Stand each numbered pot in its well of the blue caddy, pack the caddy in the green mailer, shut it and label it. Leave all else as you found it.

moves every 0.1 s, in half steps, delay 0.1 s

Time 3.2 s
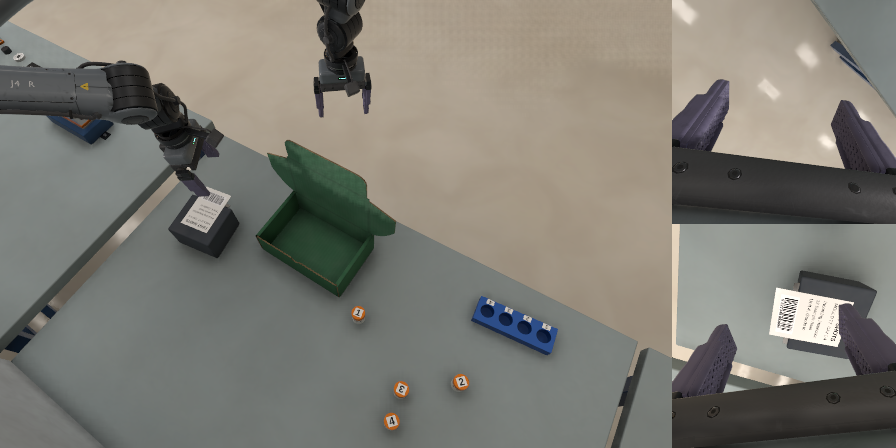C560 R414686389511599503493503400094e347584355 L490683429498600497400498493094e525585490

hold
R504494489505500493500
R512486468514500480500
R518478448518500471500
R524470439521500463500e494394521
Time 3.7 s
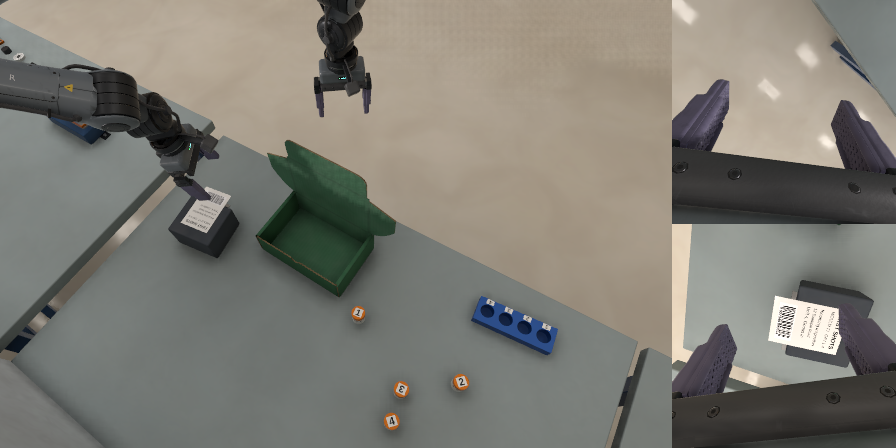C560 R416684385520598509494511401094e346574356 L490683429498600497400498493094e525585490

R529466430527500456500
R531462422525502452500
R527458420519504453500
R525460421510510457500
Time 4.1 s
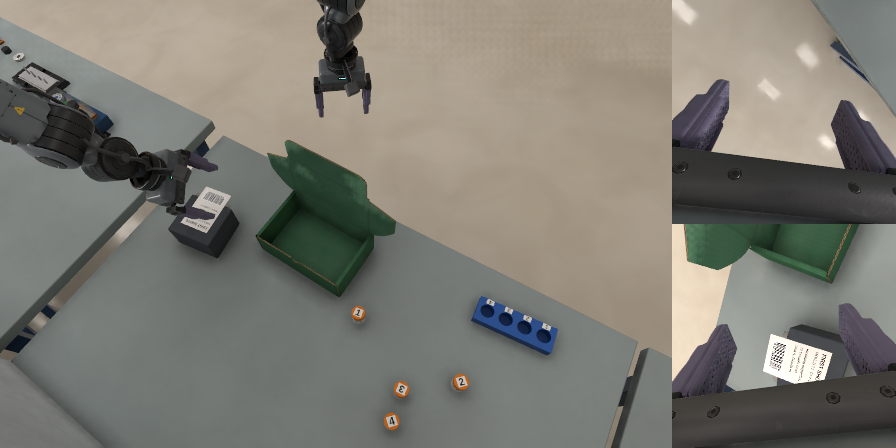C560 R422676369550583525499529404094e345556360 L490683429498600497400498493094e525585490

R523466423501516462500
R522470425492522468500
R520470424483530472500
R520470424476536475500
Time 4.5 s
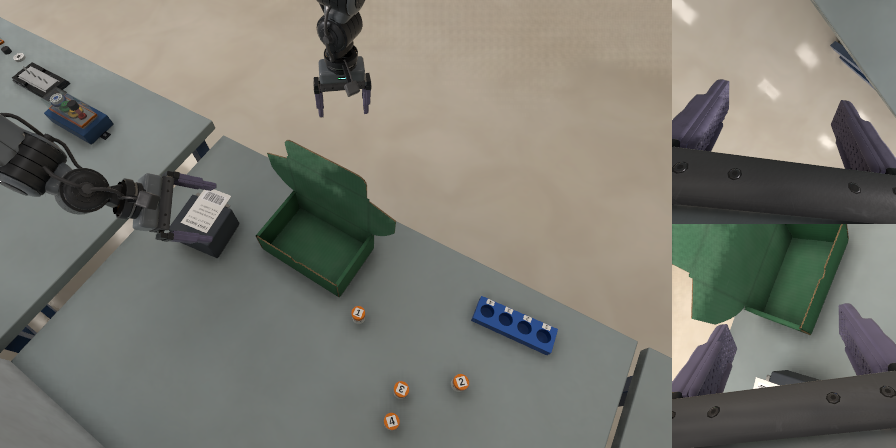C560 R427669352573566515494528404094e342556362 L490683429498600497400498493094e525585490

R518472426472540476500
R516472428471542478500
R514470427470542478500
R512470425470542478500
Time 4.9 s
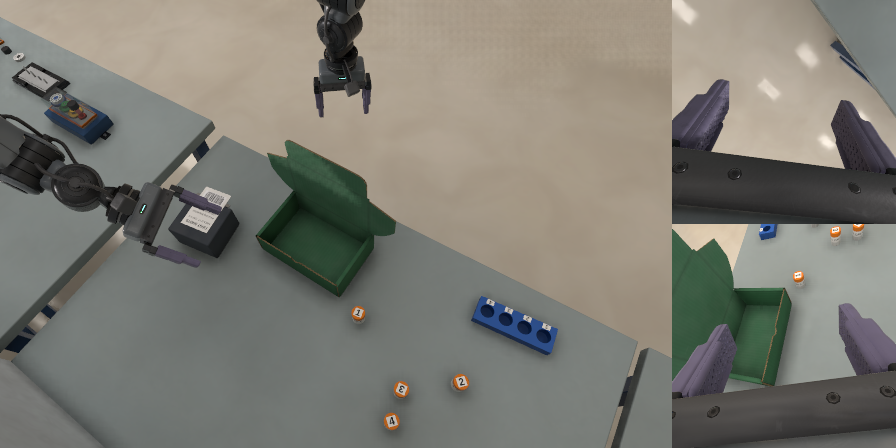C560 R431662335583552479469511406094e340558362 L490683429498600497400498493094e525585490

R512470427471542478500
R508478447478530486500
R504492478489514494500
hold
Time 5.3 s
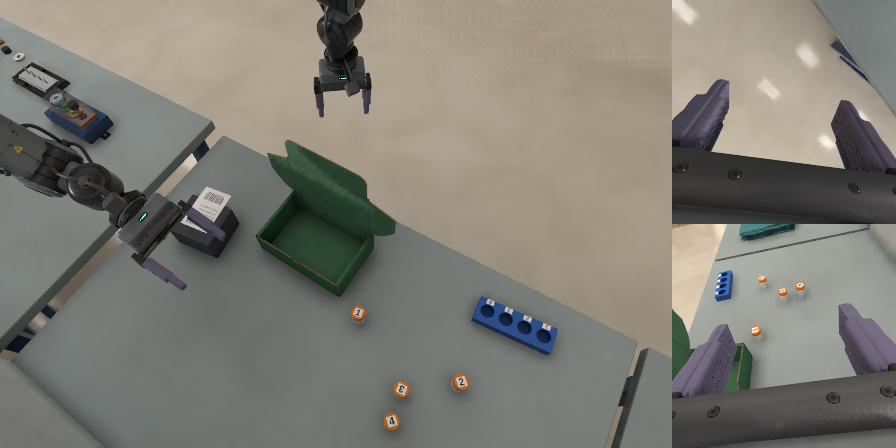C560 R433656322580535451447500415094e340567360 L490683429498600497400498493094e525585490

hold
hold
hold
B500499502
R500500500 B503494511
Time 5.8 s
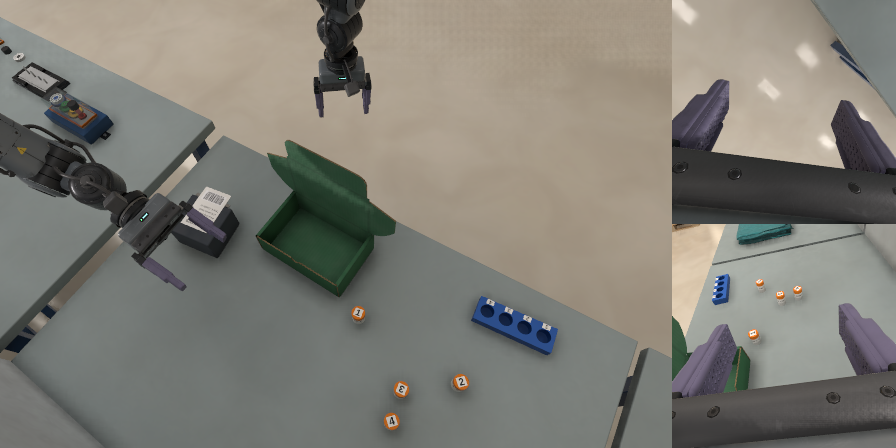C560 R433657322579534450447500415094e340568360 L490683429498600497400498493094e525585490

B508487527
B514479544
B518472556
B519469562
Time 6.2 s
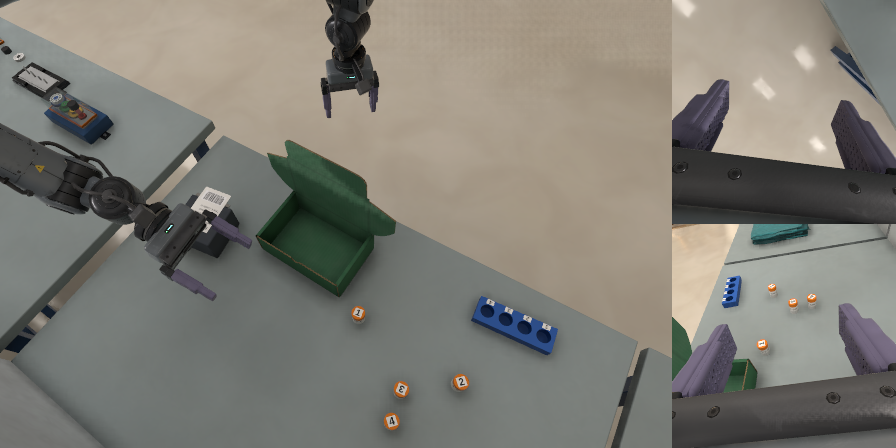C560 R449657317584534458455500411094e350568348 L496683429498600497401498483094e524585492

B519469562
B517472557
B514478546
B509485531
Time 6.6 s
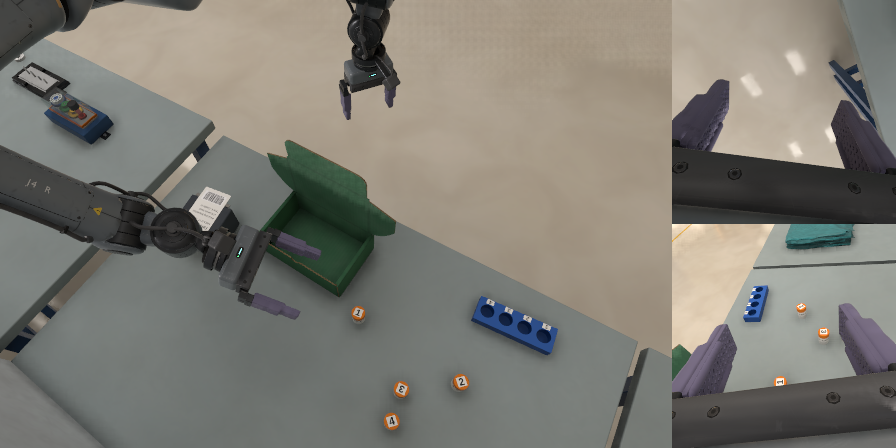C560 R481656311590534474472500404094e378568324 L506683429499600496406498466094e522585497

B504493514
B502494510
B503487522
B505476540
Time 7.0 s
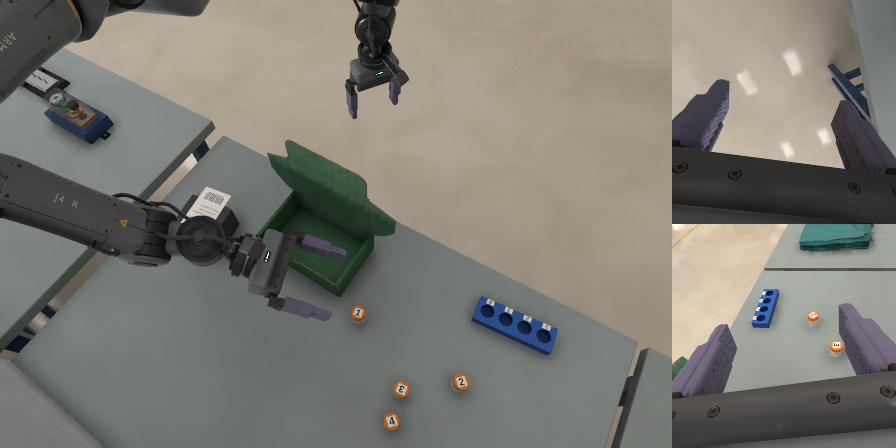C560 R490657311592534479478500402094e389568316 L508683431499600497408498460094e521585499

B508468554
B509463561
B510463562
B509466556
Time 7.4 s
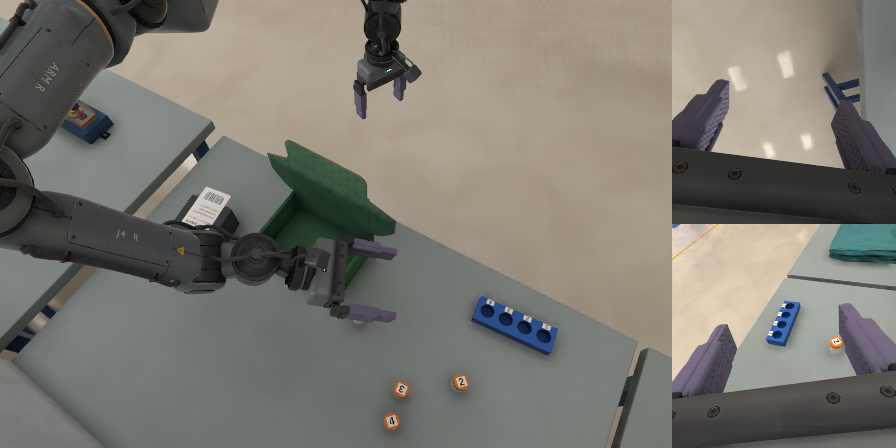C560 R515657311594534495495500400094e412568301 L513683432500600496416498445094e514585501

B507473545
B504483529
B501493512
hold
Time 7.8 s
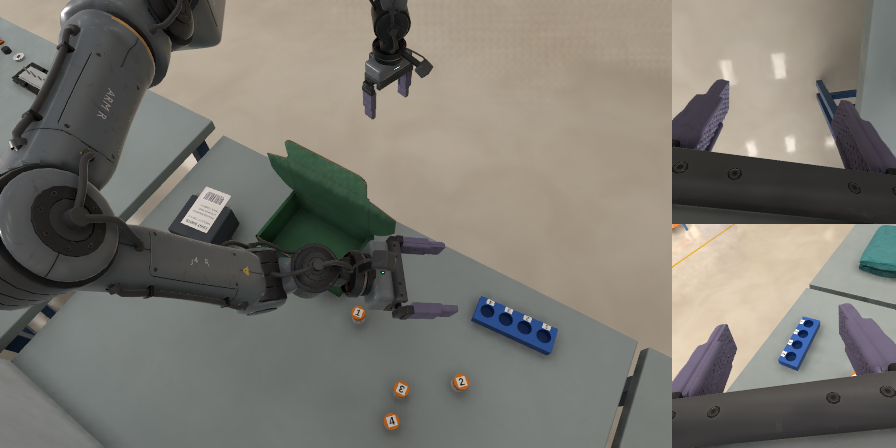C560 R533656313594534506507500400094e435568289 L516683433500600496423498436094e508585503

hold
hold
hold
hold
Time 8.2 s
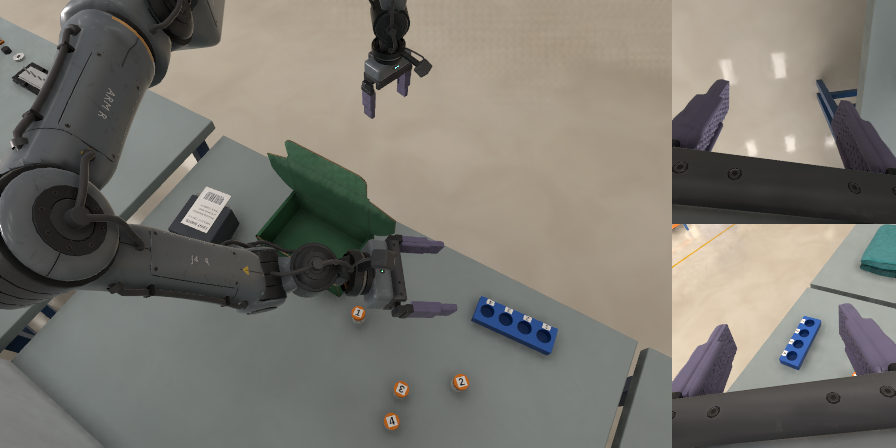C560 R532657313594534506507500400094e435568289 L516683433500600496423498436094e508585503

R475536503499498506462
R450572507498496512500
R438586507499496514500
R440584507499496514500
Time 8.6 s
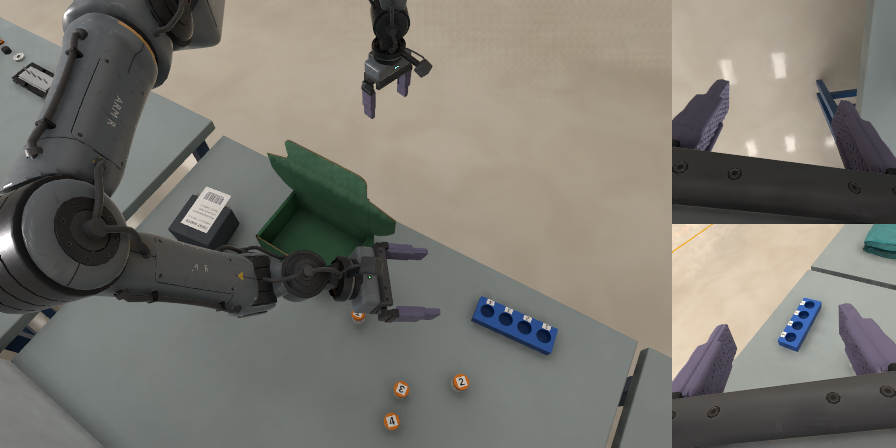C560 R525667314592539508509500400087e436571289 L515683433500600496423498436094e508585503

R442582507497496514500
R442582507497496514500
R440584507499496514500
R442582505500496512500
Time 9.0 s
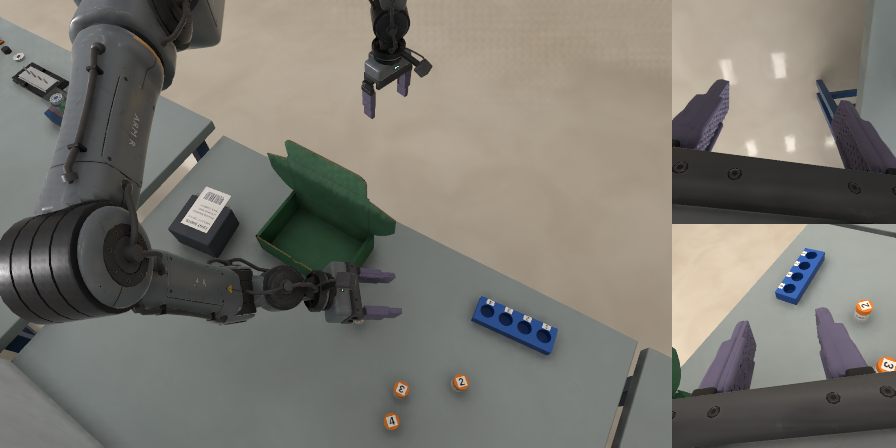C560 R512685315587549510512500401056e437580289 L516683433500600496423498436094e508585502

R440582505497496514500
R440582507497496514500
R442582507499496514500
R446576508499496514500
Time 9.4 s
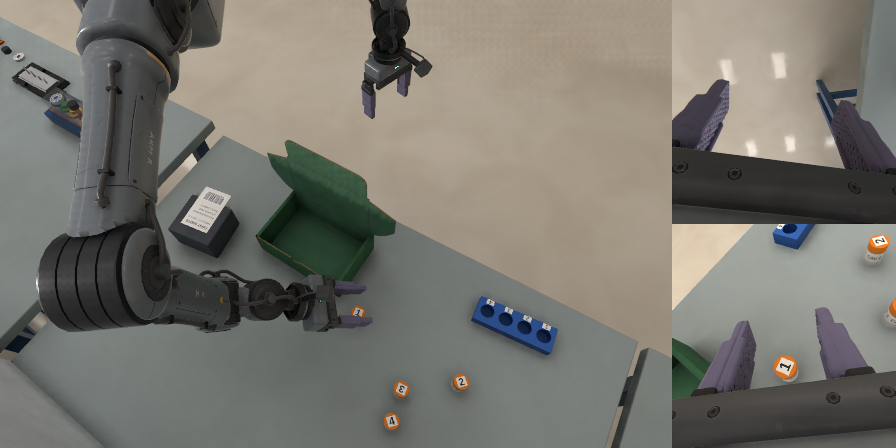C560 R498704317581557512515500401056e438591290 L516683433500600496423498436094e508585502

R467546504
R488514500
R500500498
hold
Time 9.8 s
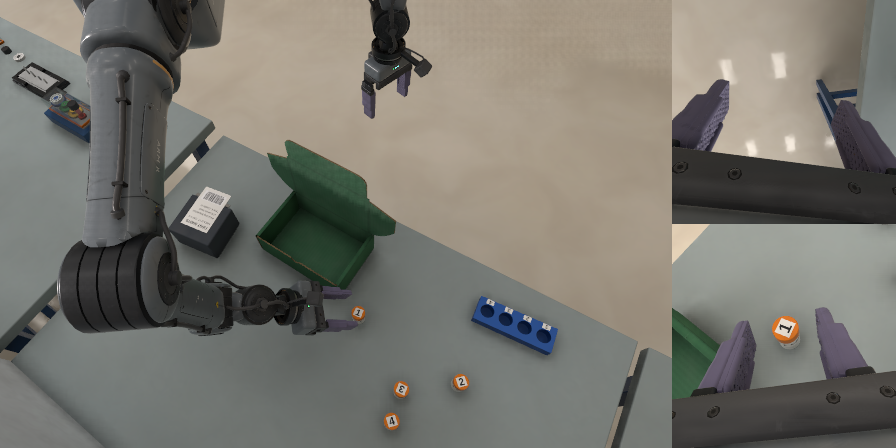C560 R492712317578561513517500401056e437597291 L516683433500600496423498436094e508585502

hold
hold
R515518505
R527534507
R527538509
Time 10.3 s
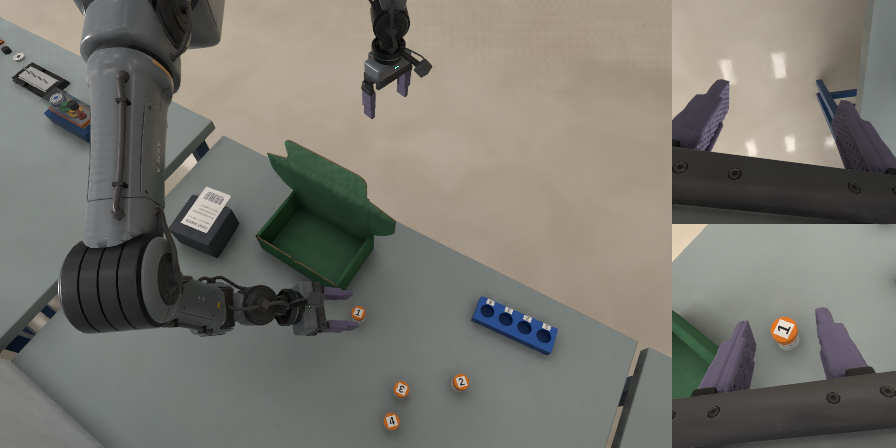C560 R493714317578561513516500401056e438599291 L515683433500600496423498436094e508585503

R517534505
R508530501
R504526501
hold
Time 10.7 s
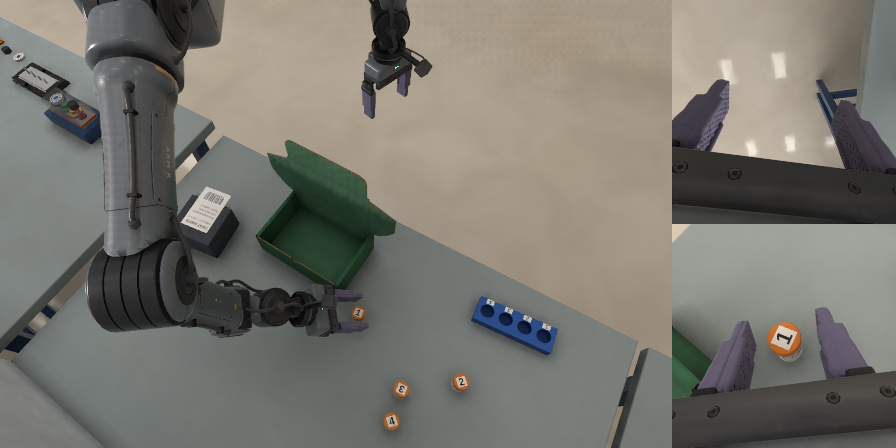C560 R498721319578561513517500401056e439606293 L516683433500600496423498436094e508585502

R500504502
hold
hold
R500500500500500500471
hold
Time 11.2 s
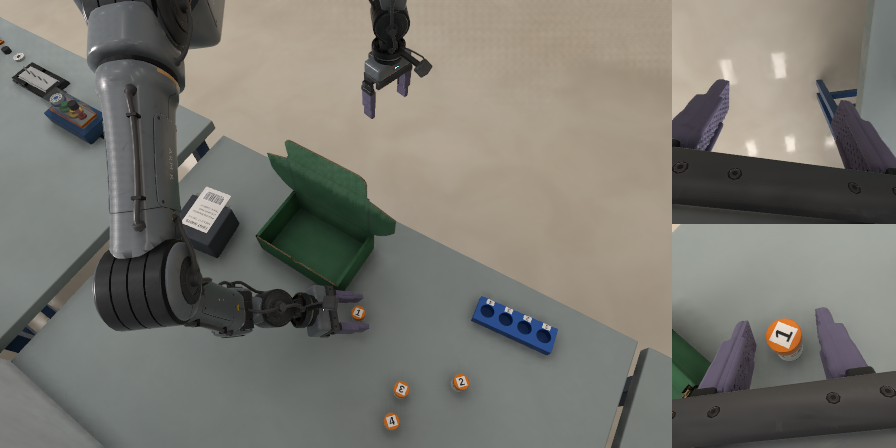C560 R498723319578561513516500401056e439608294 L516683433500600496423498436094e508585502

hold
hold
hold
hold
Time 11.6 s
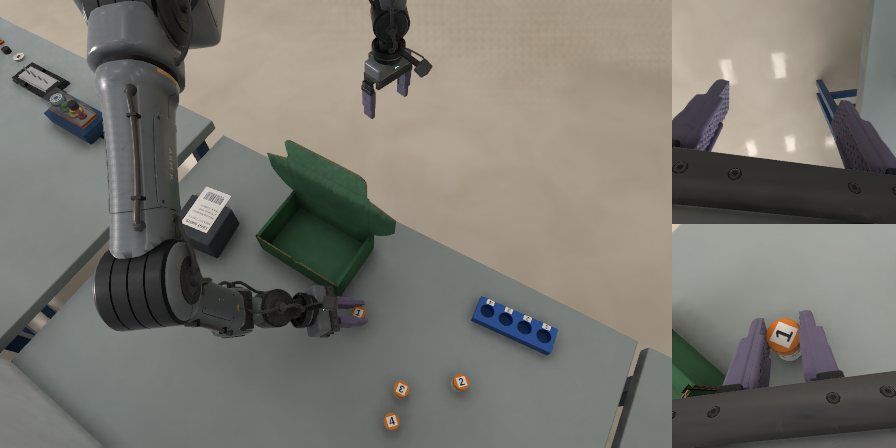C560 R498723319578561513516500401029e439608294 L516683433500600496423498436094e508585503

R500494498
R500460498
R502428498
R515426497500502500500
R535442498500504500500
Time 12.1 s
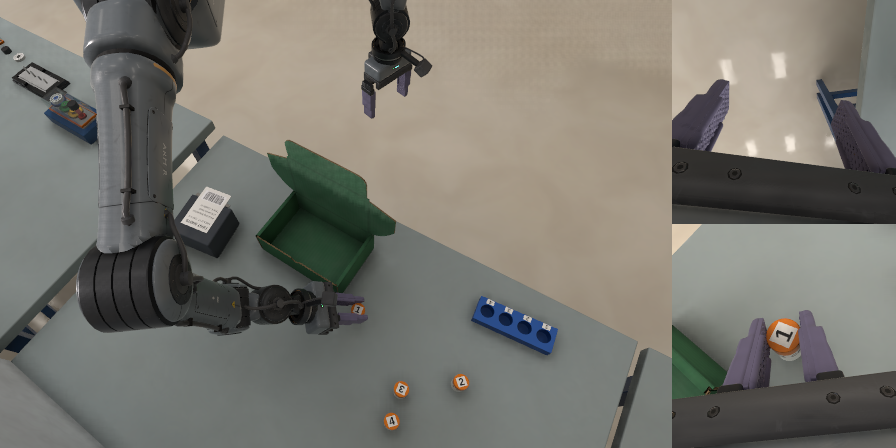C560 R498715319578561513516500401029e438600292 L516683433500600496423498436094e508585503

R564468496500510500500
R587492492500514500500
R597502492500516500500
R600504490500516500500
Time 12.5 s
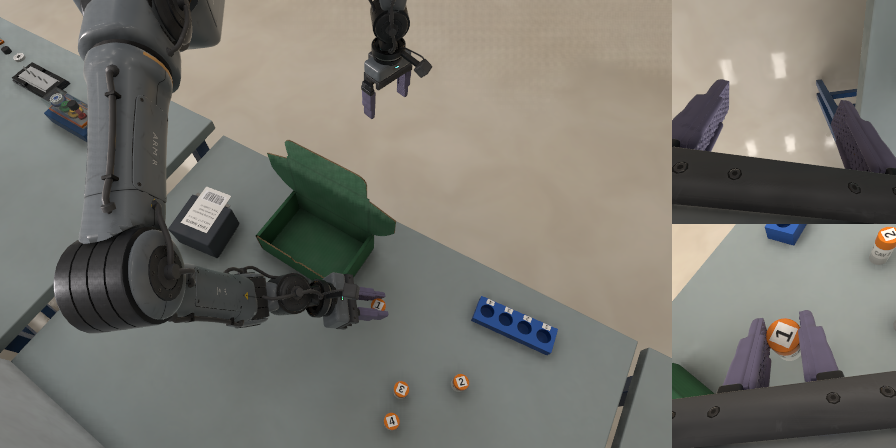C560 R511707318579561507509500400029e440595290 L516683433500600496423498436094e508585502

R598504490500516500500
R598502490500518500500
R598502490500518500500e538530515
R598502490500516500500
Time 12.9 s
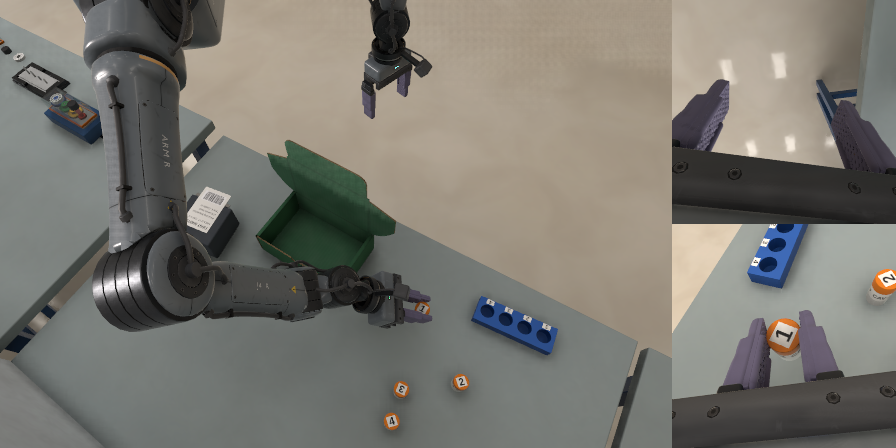C560 R533708315579561497496500400029e445602293 L516683433500600496423498436094e508585502

R600502490500516500500
R595504491500516502500
R595502491500518502500
R596502489500518500500
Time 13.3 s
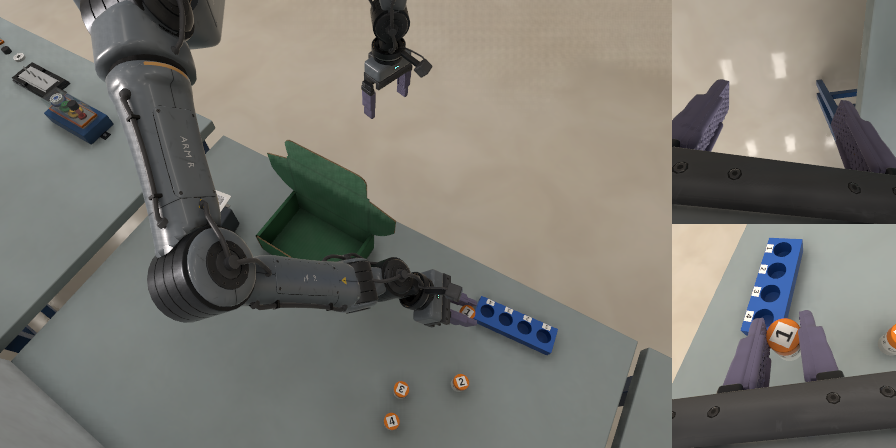C560 R555709313578561487484500401029e455610298 L516683433500600496423498436094e508585502

R596502489500516500500
R589502492500514500500
R554500496500510500500
R514500499
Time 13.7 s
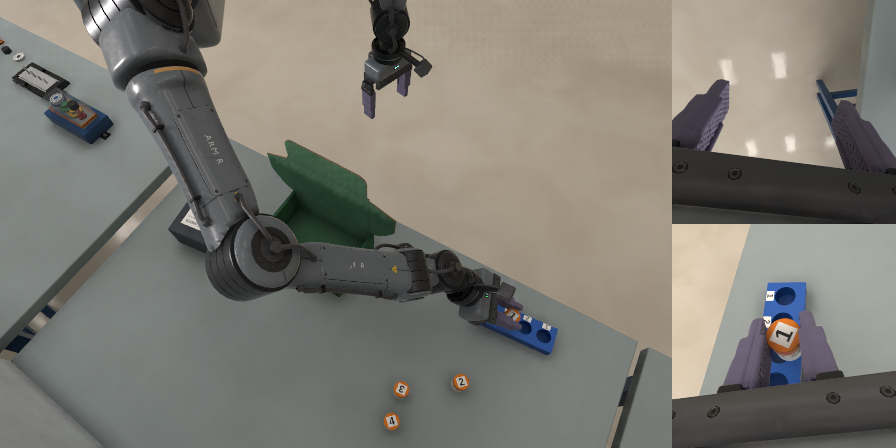C560 R577709311576561478472501404029e466618307 L516683433500600496423498436094e508585502

hold
hold
R530506491
R559514480
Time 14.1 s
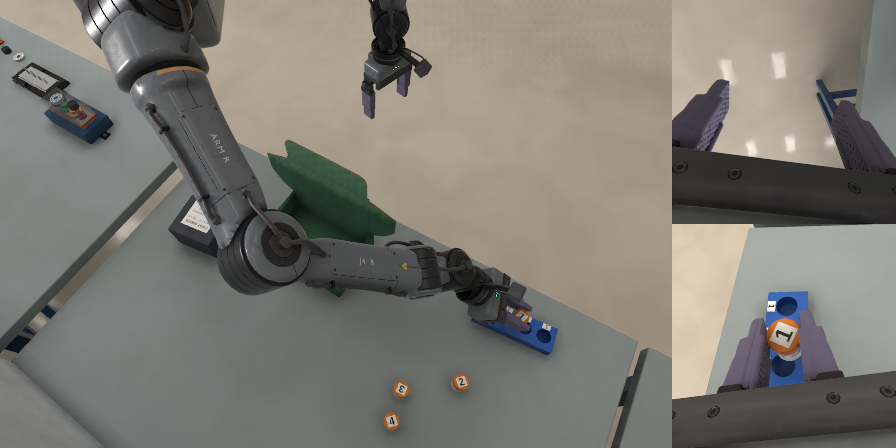C560 R579709311575562476470500405029e468619308 L515683433500600496423498436094e508585502

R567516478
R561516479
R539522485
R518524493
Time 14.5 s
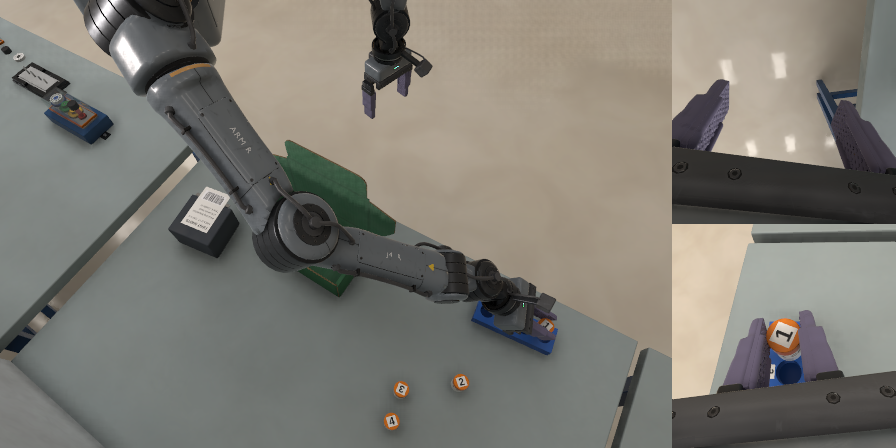C560 R592713306575562477470500405029e478624319 L516683433500600496423498436094e508585503

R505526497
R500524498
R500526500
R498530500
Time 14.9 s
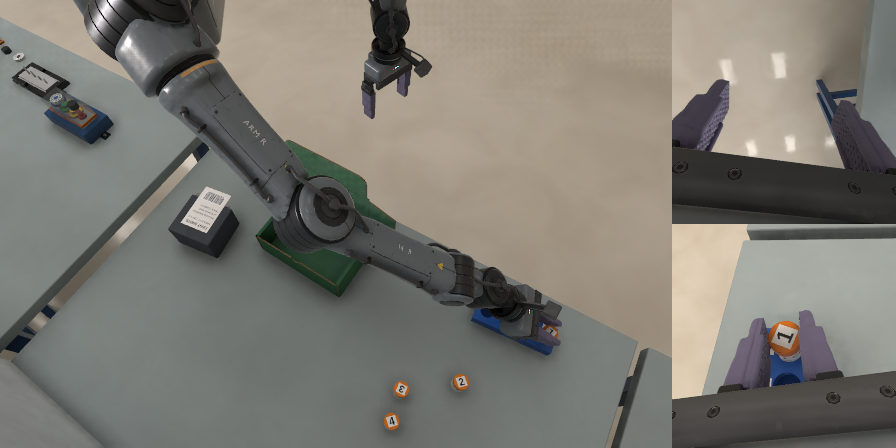C560 R595718305575562477470500405028e483628327 L516683433500600496423498436094e508585502

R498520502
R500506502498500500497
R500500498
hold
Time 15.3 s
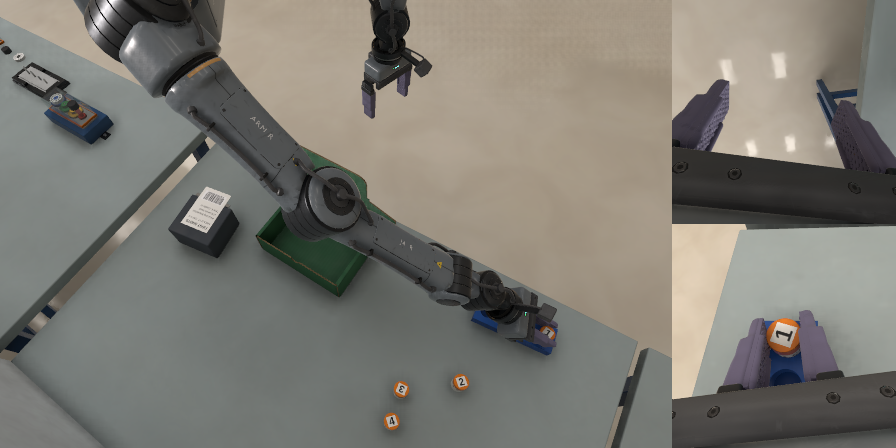C560 R594722305575561476470500405029e485631333 L516683433500600496423498436094e508585503

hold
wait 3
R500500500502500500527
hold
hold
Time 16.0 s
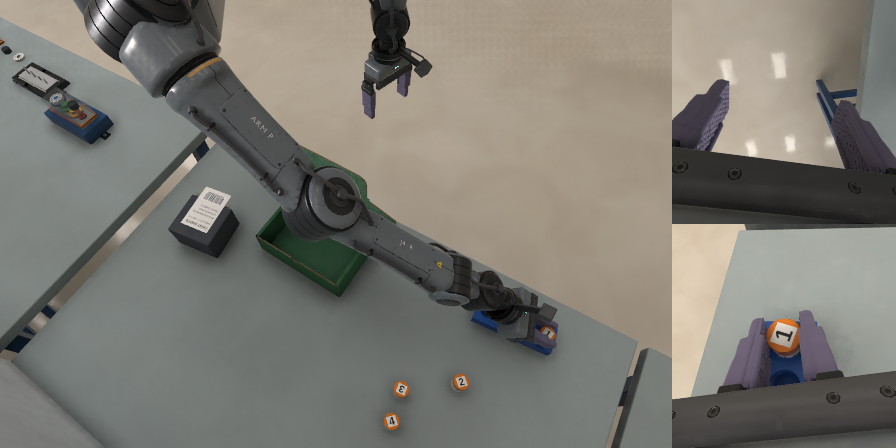C560 R594722305575561477470500405029e485631333 L516683433500600496423498436094e508585503

hold
hold
hold
R498486502
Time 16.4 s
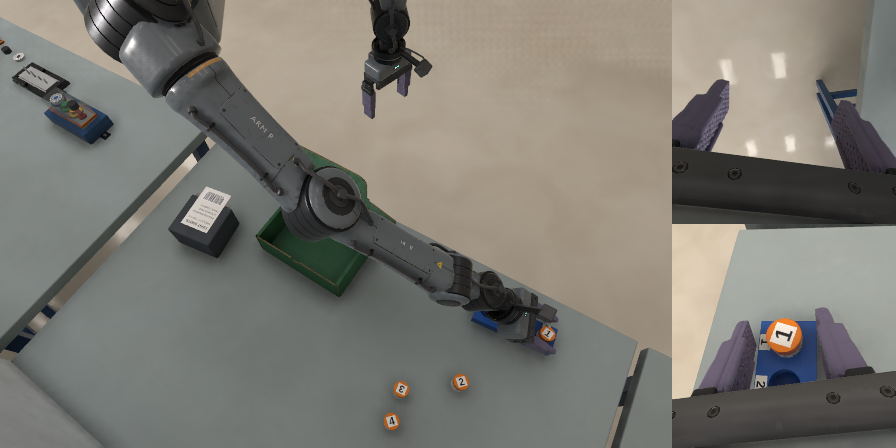C560 R594722305575562477470500405056e485631333 L516683433500600496423498436094e508585503

R489460502
R482440499
R463448489
R444466483500502500500
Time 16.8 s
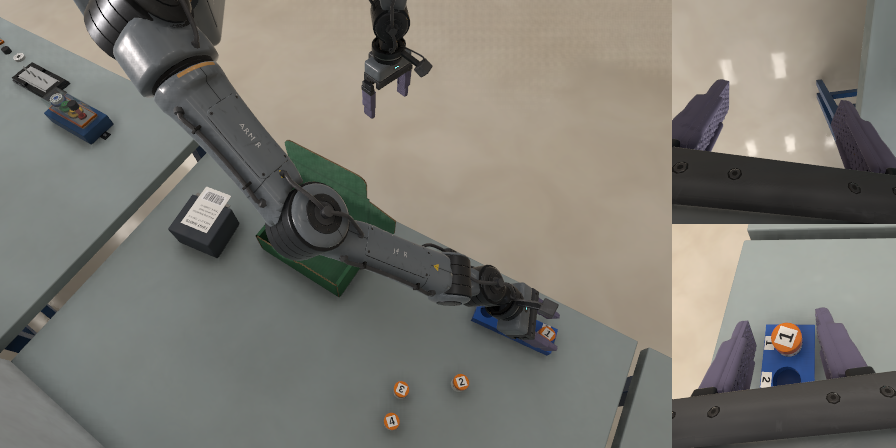C560 R592714305575561476470500405056e479626321 L516683433500600496423498436094e508585503

R422486471
R411498463500502500500
R408506458500502500500
R408508458500502500500
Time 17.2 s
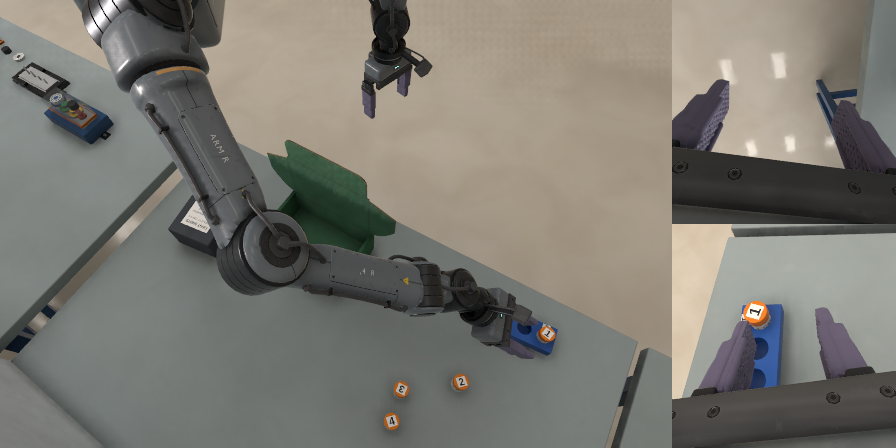C560 R576710299575562475468500405056e466618307 L516683433500600496423498436094e508585503

R408506458500502500500
R408506458500502500500
R408506458
R412506461500502500500
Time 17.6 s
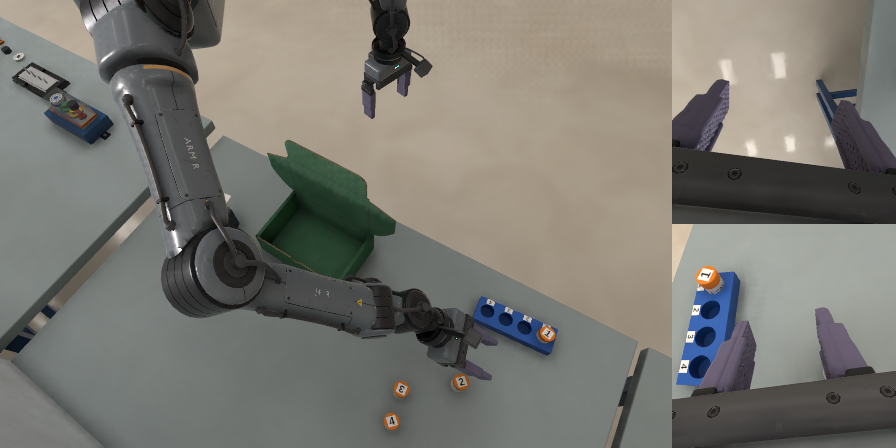C560 R556711290574562474467500406056e454611298 L516683433500600496423498436094e508585503

R442504475
R479502490
R500500500
R502500500500502500500
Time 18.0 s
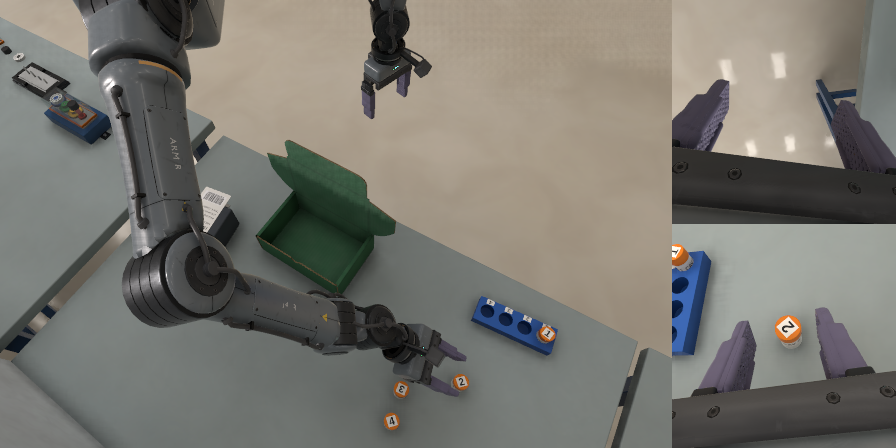C560 R543712284574562473466500406056e448606295 L515683433500600496423498436094e508585503

hold
hold
R511514496
R522532490
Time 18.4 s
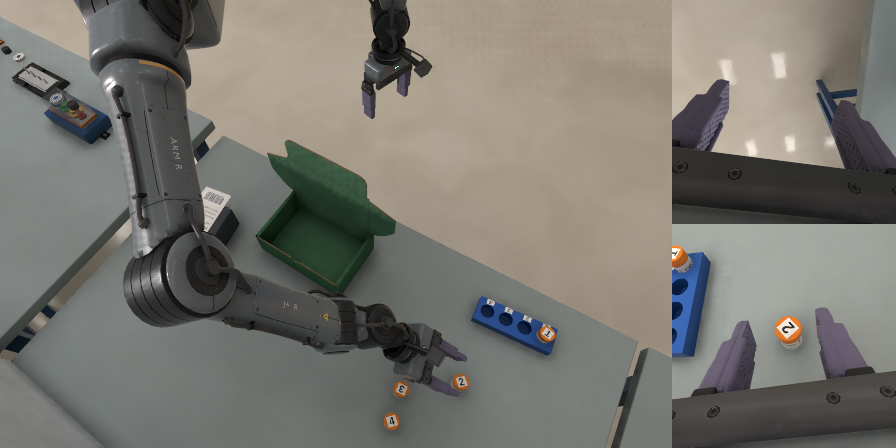C560 R543712284574562472465500406056e448606295 L516683433500600496423498436094e508585503

R526538491
R520534492
R511530494
R503526496
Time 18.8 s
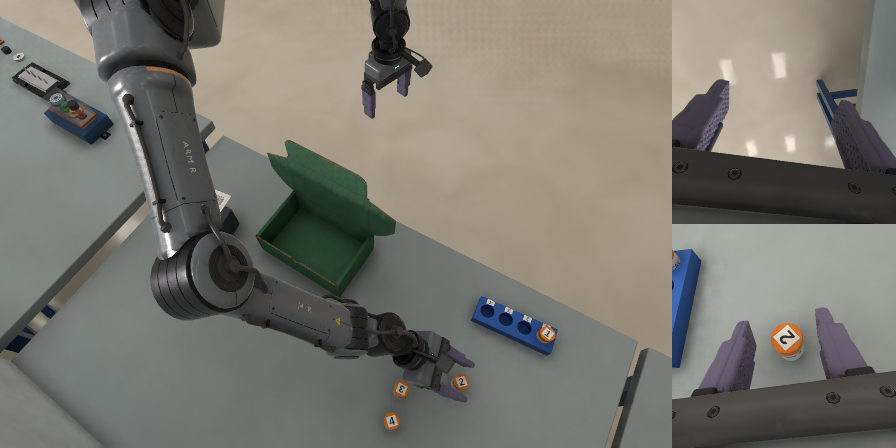C560 R548719282574561473465500406056e452614299 L516683433500600496423498436094e508585503

R500518500
hold
hold
hold
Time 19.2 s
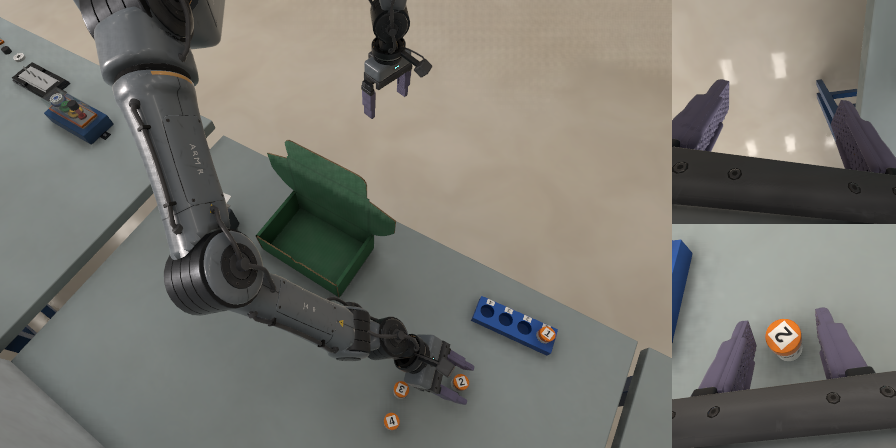C560 R548723282574562472465500406056e453618301 L516683433500600496423498436094e508585503

R500500500500500500471
hold
hold
hold
hold
